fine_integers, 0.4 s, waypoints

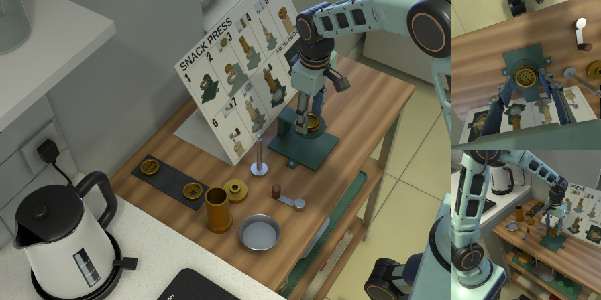R 436 -199 113, -1 0 -100, 15 99 0, 58. Base. Camera 155 686 1176, 31 -53 -79, -89 -45 -5
43589,-19938,11285,-2293,-31252,20,5760,0,0,0

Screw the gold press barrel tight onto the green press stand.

43732,-19788,12641,-2162,-31279,53,6970,-48,-10,3
